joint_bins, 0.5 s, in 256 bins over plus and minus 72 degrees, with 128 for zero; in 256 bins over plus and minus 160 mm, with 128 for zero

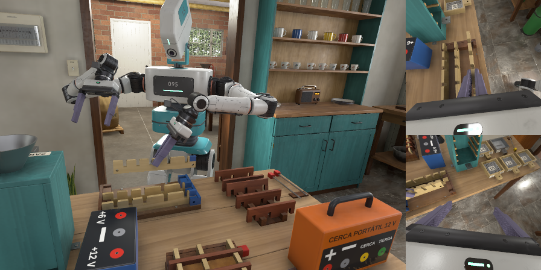R joints 74 47 -48 125 -116 108 62, 492 -215 232, 57 0 -82, 0 -100 0, 128. L joints 81 42 -79 99 -93 61 -3, 551 70 122, 30 -50 -81, -86 -52 0, 9. Torso joints 350. Base. Camera 1302 382 486, -93 -18 -31, -20 98 4

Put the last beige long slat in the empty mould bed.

128 128 128 128 128 128 128 255 123 117 125 119 121 122 130 1 128 128 128 128
